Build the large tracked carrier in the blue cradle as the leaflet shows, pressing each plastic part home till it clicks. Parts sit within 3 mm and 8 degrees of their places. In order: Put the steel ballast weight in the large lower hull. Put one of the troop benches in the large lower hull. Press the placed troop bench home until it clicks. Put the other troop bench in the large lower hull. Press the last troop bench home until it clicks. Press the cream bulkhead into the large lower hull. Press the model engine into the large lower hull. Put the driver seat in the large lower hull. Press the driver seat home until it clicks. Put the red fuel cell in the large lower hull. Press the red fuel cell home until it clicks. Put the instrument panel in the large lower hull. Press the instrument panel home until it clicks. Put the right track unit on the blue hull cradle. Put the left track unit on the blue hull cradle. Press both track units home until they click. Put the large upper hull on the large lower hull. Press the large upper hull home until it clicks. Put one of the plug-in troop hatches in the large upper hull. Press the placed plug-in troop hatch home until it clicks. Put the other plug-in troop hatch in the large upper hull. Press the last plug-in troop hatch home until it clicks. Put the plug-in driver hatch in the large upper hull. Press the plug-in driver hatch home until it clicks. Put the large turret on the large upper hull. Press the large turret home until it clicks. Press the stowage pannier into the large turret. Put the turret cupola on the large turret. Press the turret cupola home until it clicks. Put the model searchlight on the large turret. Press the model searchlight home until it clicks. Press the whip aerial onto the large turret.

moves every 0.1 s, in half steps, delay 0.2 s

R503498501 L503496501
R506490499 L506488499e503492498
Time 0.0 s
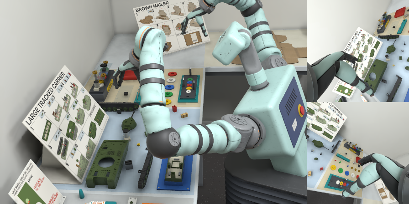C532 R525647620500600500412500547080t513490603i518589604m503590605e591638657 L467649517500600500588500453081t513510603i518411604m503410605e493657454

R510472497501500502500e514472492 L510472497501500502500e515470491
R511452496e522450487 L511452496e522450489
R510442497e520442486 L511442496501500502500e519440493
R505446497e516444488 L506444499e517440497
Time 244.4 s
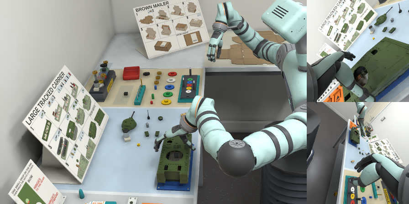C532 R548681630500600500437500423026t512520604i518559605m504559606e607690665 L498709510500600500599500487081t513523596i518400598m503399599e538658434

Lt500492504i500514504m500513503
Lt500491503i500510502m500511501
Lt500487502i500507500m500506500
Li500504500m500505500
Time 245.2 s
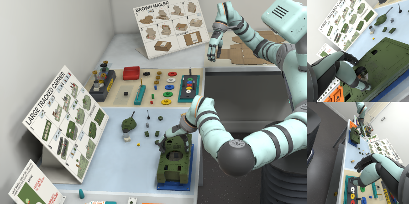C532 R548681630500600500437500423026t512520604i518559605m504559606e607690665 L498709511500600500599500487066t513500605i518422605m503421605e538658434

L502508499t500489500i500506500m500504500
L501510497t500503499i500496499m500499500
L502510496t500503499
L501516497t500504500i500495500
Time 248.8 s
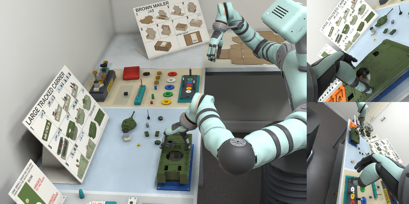C532 R548681630500600500437500423026t512520604i518559605m504559606e607690665 L498707511500600500599500487058t513508603i514413605m505462571e538657434

hold
Lm500500498
Lt500496501i500501500
L497496507500506500500t500488501i500507501
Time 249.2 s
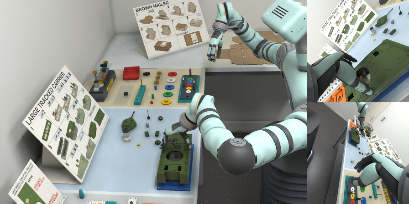C532 R548681630500600500437500423026t512520604i518559605m504559606e607690665 L498707511500600500599500487060t513511603i513413604m505463563e538657434

L489496521500514500500t500484501i500512501
L480498537500524500500t500486501i500510500
L473498553500536500500t500488500
L468496568500546500500t500494500i500506499
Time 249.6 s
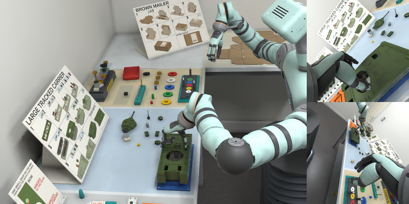C532 R548681630500600500437500423026t512520604i518559605m504559606e607690665 L496707514500600500598500480042t513498604i513423607m505463563e537658435

L463496578503552501500t500495500i500502500
L458496583503554501500i500503500
L457494584501556502500i500504500
L457494584501556502500i500503500
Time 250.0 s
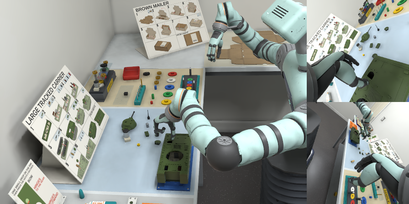C532 R548681630500600500437500423026t512520604i518559605m504559606e607690665 L490707527501600500587499451031t513490605i513429606m505463563e531663444

L458496583501556502500t500499500
L459496585503556501500t501484497i501515497m500500498
L457500584503556501500t500498500i500503500m500500499
L462516574502550503500t500503500i500498500m500500501
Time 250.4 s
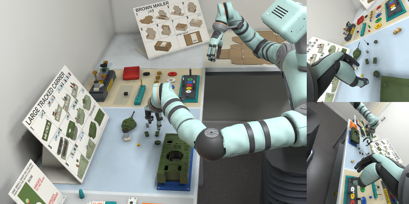C532 R548681630500600500437500423026t512520604i518559605m504559606e607690665 L480706546501600499560499420028t513488605i513432606m505463563e526668461

L472536559502540503500m500500501
L485548534501524502500
L498550513501510502500
L502542499
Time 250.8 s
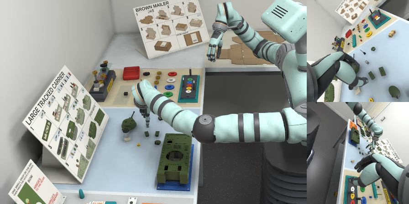C532 R548681630500600500437500423026t512520604i518559605m504559606e607690665 L471710562501600500526499404024t513486604i513435605m505464563e525672486

L502528496
L503516498
L502508499
hold
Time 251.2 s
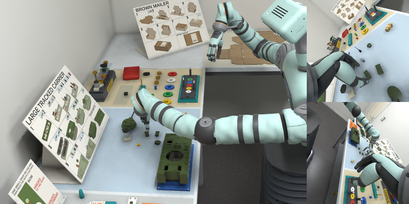C532 R548681630500600500437500423026t512520604i518559605m504559606e607690665 L470720564500600500522500402027t513488604i513434605m505464562e526677491

hold
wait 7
L505496497
hold
hold
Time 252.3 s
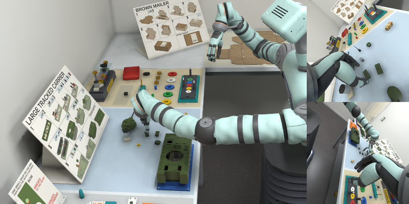C532 R548681630500600500437500423026t512520604i518559605m504559606e607690665 L470722564500600500522500402027t513488604i513434605m505464562e527678491

L504506495
L501514495
L501516495
L502516496
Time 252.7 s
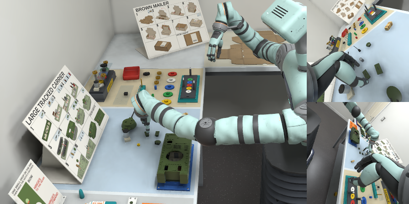C532 R548681630500600500437500423026t512520604i518559605m504559606e607690665 L471722564500600500522500402027t513488604i513434605m505464562e527678491

L503514498
L503510498
L503506498
L503504498
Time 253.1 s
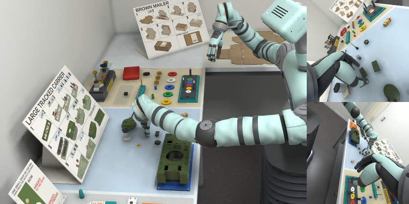C532 R548681630500600500437500423026t512520604i518559605m504559606e607690665 L470726564500600500522500402027t513488604i513434605m505464562e527681492

hold
hold
L504496495t500496500i500503500
Lt500494500i500505500
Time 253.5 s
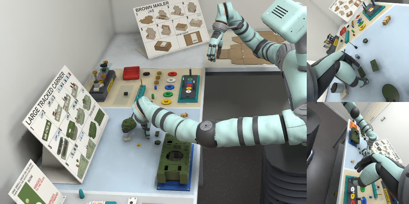C532 R548681630500600500437500423026t512520604i518559605m504559606e607690665 L470728564500600500522500402027t513488604i513434605m505464562e527681492

hold
Lt500495500i500505500
Lt500496500i500505500
L503496498t500496500i500505500
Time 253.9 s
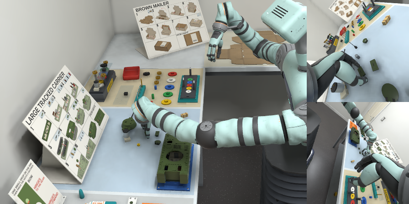C532 R548681630500600500437500423026t512520604i518559605m504559606e607690665 L470728564500600500522500402020t513483604i513438605m505464562e527681492

Lt500496500i500505500
Lt500498499i500503499
Lt500496499i500504499m500500498
Lm500500497
Lt500494499i500506499
Lm500500497
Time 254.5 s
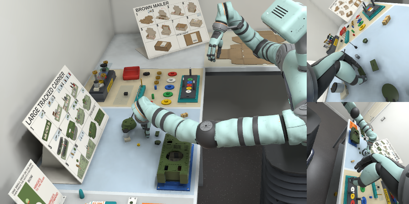C532 R548681630500600500437500423026t512520604i518559605m504559606e607690665 L470728564500600500522500402015t513480604i513442605m505463561e527681492

hold
L503494498
L503482498i501505499m500500498
L503466498
L504446495
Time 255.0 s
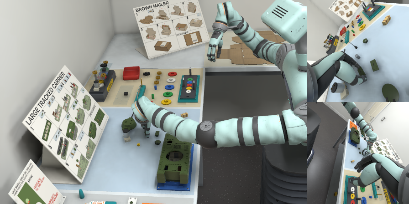C532 R548681630500600500437500423026t512520604i518559605m504559606e607690665 L470728564500600500522500402015t513480604i512443605m505463558e527681492

L506430490500502500500e492462491
L509422476500504500500
L514422457500506500500
L520444432502508499500
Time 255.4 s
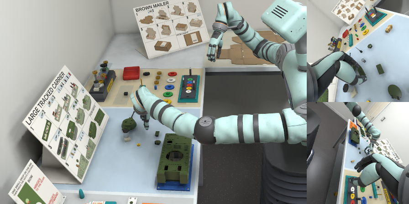C532 R548681630500600500437500423026t512520604i518559605m504559606e607690665 L471716563500600500521500402015t513480604i513442605m505463557e526676489

L526470415502512499500
L527486405500514500500
L527494405499514498500
L527498405501514497500
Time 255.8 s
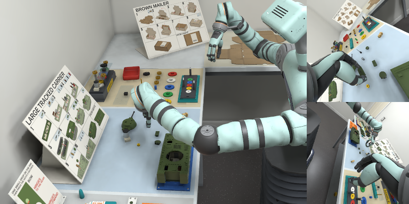C532 R548681630500600500437500423026t512520604i518559605m504559606e607690665 L475706548499600500514501401015t513480604i513442605m505463556e525673473

L527498405501512497500e520504421
L529500404499512498500
L529500404499514498500
L526498403502514499500
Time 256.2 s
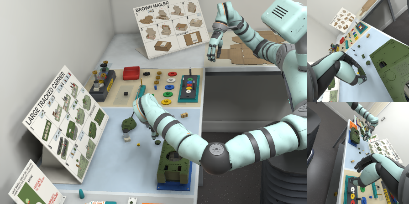C532 R548681630500600500437500423026t512520604i518559605m504559606e608690665 L480706530500600501506501400015t513480604i513442605m505463556e528674454

L527498405502514499500
L526500410499514498500
L524500418499512498500
L521502429499508498500
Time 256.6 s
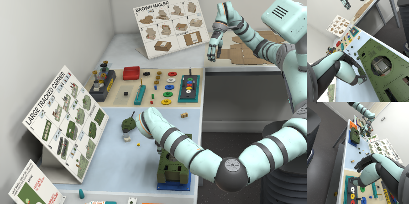C532 R548681630500600500437500423026t512520604i518559605m504559606e607690665 L486706507499600501494501400015t513480604i513442605m505463556e535675438

L517504443499508498500
L511508463
L507510480
L504510491500502500500
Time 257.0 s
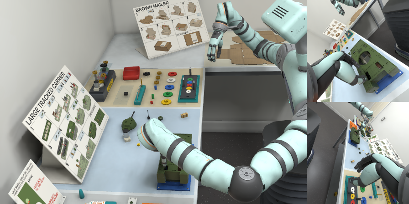C532 R548681630500600500437500423026t512520604i518559605m504559606e607690665 L490706493500600501488501401015t513480604i513442605m505463556e542674428

L502504496
L502500499
hold
hold
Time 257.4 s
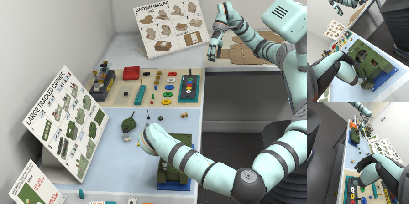C532 R548681630500600500437500423026t512520604i518559605m504559606e607690665 L490709491500600501487501401015t513480604i513442605m505463556e543675427

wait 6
L502498499
hold
hold
L501502502
L501504502501500497500
L503504501
L503504501
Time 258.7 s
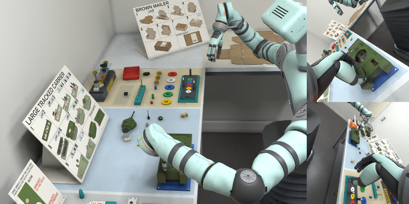C532 R548681630500600500437500423026t512520604i518559605m504559606e607690665 L490709492500600501487501401015t513480604i513442605m505463556e543675427

L502504499
L502502499
hold
hold
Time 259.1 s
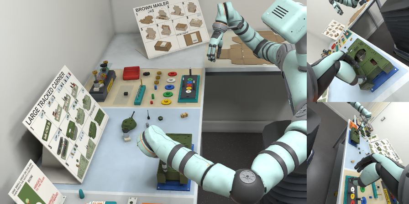C532 R548681630500600500437500423026t512520604i518559605m504559606e607690665 L490711492501600501487501401015t513480604i513442605m505463556e543676427

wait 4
L502502499t500496499i500504499
Lt500499500i500501500
Lt500501500i500499500
Lt500501500i500498500
Lt500502500i500497500
Lt500503500i500497500
Lt500505500i500495500
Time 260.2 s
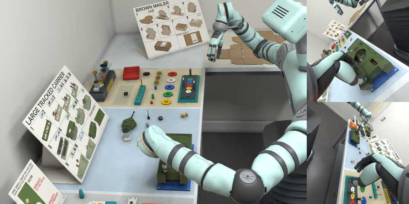C532 R548681630500600500437500423026t512520604i518559605m504559606e607690665 L490711492501600501487501401016t513481604i513442605m505463556e543676427

Lt500505500
Lt500506500i500495500
Li500496501
Li500496501
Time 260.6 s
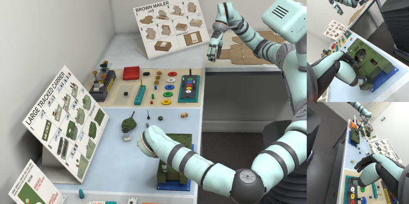C532 R548681630500600500437500423026t512520604i518559605m504559606e607690665 L490711492501600501487501401018t513482604i513440605m505463556e543676427

Lt501504501
Lt500500501
Lt500498500
Lt500497500
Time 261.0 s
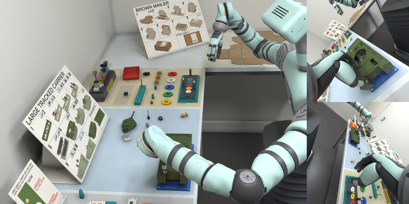C532 R548681630500600500437500423026t512520604i518559605m504559606e607690665 L490711492501600501487501401024t512487604i513438605m505463556e543676427

L502500499
L502492499t500497500
L502482499t500497500
L503474501t500499500i500501500m500500502
L504474500m500500504
L503484498m500500504
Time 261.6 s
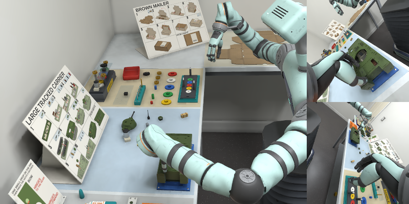C532 R548681630500600500437500423026t512520604i518559605m504559606e607690665 L490709492501600501487501401023t513485605i513435606m505463556e543675427

Lt500501500m500500503
Lm500500502
hold
Lm500500501
